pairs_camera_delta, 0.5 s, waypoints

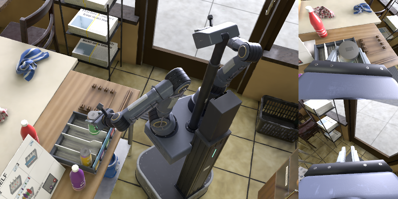R 307 -435 2028, -40 -25 88, 90 -30 33, 16. L -281 89 1591, -69 -5 73, 60 -60 53, 58. Base. Camera 2383, 8 -61 -79

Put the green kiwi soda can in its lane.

R: position x=-1 y=+0 z=+0 rotation rx=+0.0 ry=-0.4 rz=-0.3 | L: position x=+9 y=+17 z=+6 rotation rx=+0.0 ry=-0.2 rz=-0.2 grip=-10 | base forward=+0 left=+0 turn_left=-0.1
